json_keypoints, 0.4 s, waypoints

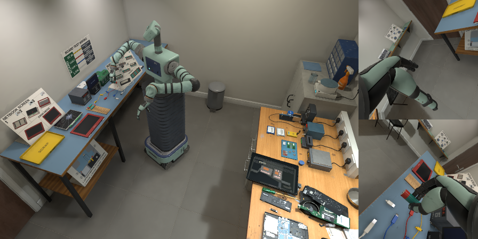R 274 -376 190, 1 0 -100, 92 40 1, 14, tips 13 26 105, 20 52 106, 6 53 105. L 479 343 344, 0 0 -100, -100 0 0, 81, tips 13 10 103, 18 -89 104, 3 -89 105. Base. Camera 1128 1331 1413, -51 -50 -70, -69 72 -2
{"right": {"points": [273.2, -375.4, 309.9, 258.5, -382.4, 189.8, 289.7, -368.9, 190.0], "thumb": [12.6, 25.8, 104.6], "index": [19.6, 52.2, 105.6], "middle": [5.7, 52.6, 105.0]}, "left": {"points": [479.1, 342.6, 463.6, 428.5, 342.5, 343.6, 529.1, 342.5, 343.5], "thumb": [12.7, 10.3, 103.3], "index": [17.8, -89.0, 104.3], "middle": [3.4, -89.5, 105.3]}, "base": [0.0, 0.0, 0.000]}

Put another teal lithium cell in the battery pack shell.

{"right": {"points": [245.2, -376.9, 323.4, 237.2, -381.7, 203.4, 254.0, -371.0, 203.5], "thumb": [13.4, 33.4, 102.8], "index": [19.0, 47.8, 104.4], "middle": [5.5, 49.8, 103.8]}, "left": {"points": [478.7, 342.9, 463.6, 428.2, 342.9, 343.6, 528.8, 342.9, 343.5]}, "base": [0.2, 0.0, 0.000]}
